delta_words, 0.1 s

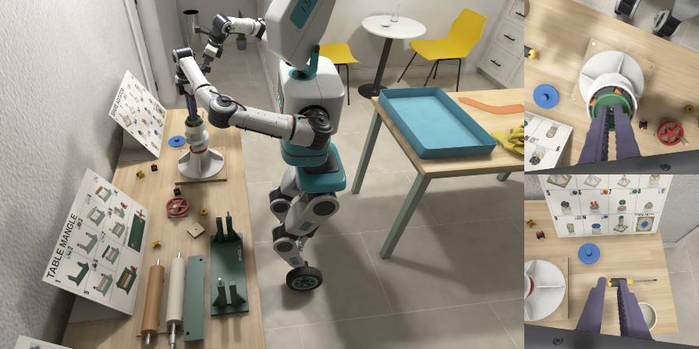R -273 681 1361, -44 90 4, 9 0 100, 19. L -278 737 1103, 0 100 0, 60 0 -80, 9. Base. Camera 1791, 1 69 72, 100 -1 0

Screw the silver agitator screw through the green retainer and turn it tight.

R right 0 L cw 18 close 9 B500500500
